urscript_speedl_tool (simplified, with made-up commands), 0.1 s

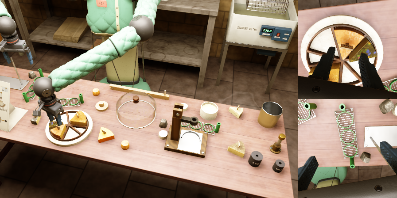R -674 868 1187, 0 100 0, -100 0 6, 110. L -434 977 866, 0 100 0, -83 0 55, 43. Base. Camera 1093, 0 69 72, 100 -1 0

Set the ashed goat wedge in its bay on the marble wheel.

right: speedl(in_tool([0.000, 0.000, 0.000, 0.00, 0.00, 0.00]), a=5)
right: rq_move(0)
left: speedl(in_tool([-0.008, 0.157, -0.081, 0.01, 0.01, -0.29]), a=5)
left: rq_move(156)
set_base([0.000, 0.000, 0.00])
